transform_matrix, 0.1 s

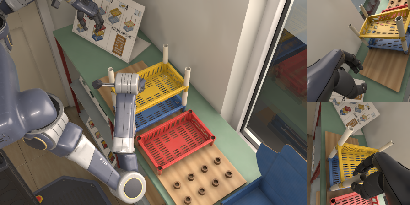R 409 -97 272, 0 0 -100, 62 78 0, 13, tips 15 31 124, 24 59 126, 6 60 125, -10 43 56, -22 42 51. L 457 280 327, 0 0 -100, -73 68 0, 32, tips 15 -23 124, 24 -70 125, 6 -70 125, -10 -40 66, -22 -39 59. Base. Camera 37 -785 1215, 36 52 -78, 82 -57 0
right matrix: -0.785 0.620 0.003 0.409 0.620 0.785 0.001 -0.097 -0.002 0.002 -1.000 0.272; gripper: 0.013; thumb: 0.015 0.031 0.124; index: 0.024 0.059 0.126; middle: 0.006 0.060 0.125; ring: -0.010 0.043 0.056; little: -0.022 0.042 0.051
left matrix: -0.681 -0.732 0.001 0.457 -0.732 0.681 0.000 0.280 -0.001 -0.001 -1.000 0.327; gripper: 0.032; thumb: 0.015 -0.023 0.124; index: 0.024 -0.070 0.125; middle: 0.006 -0.070 0.125; ring: -0.010 -0.040 0.066; little: -0.022 -0.039 0.059
base: 0.000 0.000 0.000

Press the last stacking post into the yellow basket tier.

right matrix: -0.785 0.619 0.002 0.408 0.619 0.785 0.000 -0.097 -0.002 0.002 -1.000 0.267; gripper: 0.000; thumb: 0.017 0.053 0.116; index: 0.022 0.048 0.122; middle: 0.005 0.049 0.121; little: -0.021 0.041 0.051
left matrix: -0.681 -0.732 0.001 0.457 -0.732 0.681 0.001 0.280 -0.001 -0.001 -1.000 0.327; little: -0.021 -0.039 0.060
